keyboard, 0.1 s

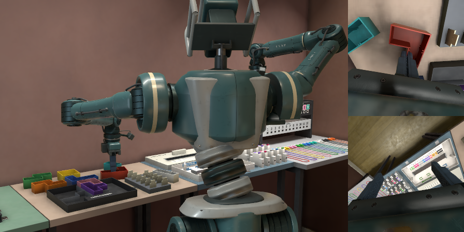R 335 200 1690, 0 100 0, -97 0 -24, 110. L -253 480 1692, 1 100 0, 33 0 -94, 1. Base. Camera 516, 0 15 99, 100 0 0

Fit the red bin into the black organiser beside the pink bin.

L> r2 x1
